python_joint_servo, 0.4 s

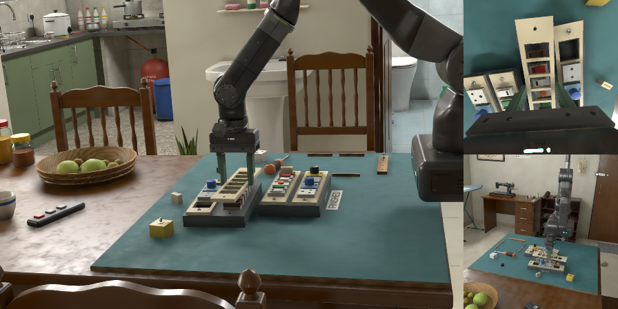R joints -7 56 85 0 39 -78, 582 -5 89, 0 1 -100, 99 -10 0, 57. Torso joints 526. Base. Camera 270 1503 573, 20 -94 -26, -98 -19 -7
arm.servo_j([-0.114, 0.984, 1.479, 0.008, 0.680, -1.362])
arm.gripper.move(0.057)
torso.move(0.526)
base.move(0.000, 0.000, 0.000)

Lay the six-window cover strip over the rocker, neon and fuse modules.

arm.servo_j([-0.095, 1.010, 1.472, 0.008, 0.662, -1.469])
arm.gripper.move(0.047)
